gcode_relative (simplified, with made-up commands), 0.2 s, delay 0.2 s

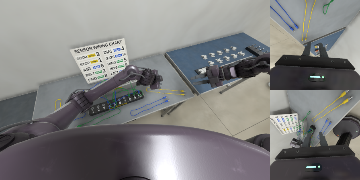R 447 -367 250, 22 65 -73, -54 -54 -64, 28. L 479 -171 200, 40 -56 -72, 90 13 41, 28. Base. Head 0 60. Camera 122 -3 707, 49 0 -87, 0 -100 0

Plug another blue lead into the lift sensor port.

T2 G91 G1 X-12.4 Y-27.7 Z-37.3 A-4.2 B7.6 C4.0 S28.5
